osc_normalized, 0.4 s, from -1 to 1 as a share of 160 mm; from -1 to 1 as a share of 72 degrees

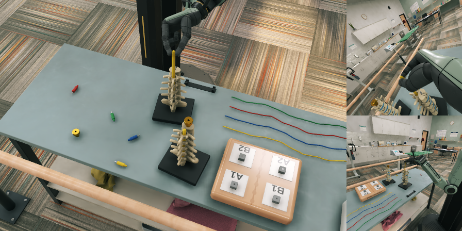R 345 -450 336, 51 -76 -40, -83 -55 -2, 0, tips 20 43 148, 22 67 150, 8 54 76, -13 52 67. Base. Camera 867 -1078 1097, -38 46 -81, 77 64 1

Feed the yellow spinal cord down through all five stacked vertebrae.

[0.000, 0.005, -0.227, 0.000, 0.000, 0.000, 1.00, 0.000, 0.000, 0.000, 0.000, 0.000, 0.000, 0.000, 0.000, 0.000, 0.000, 0.000, 0.000, 0.000, 0.000, 0.000]
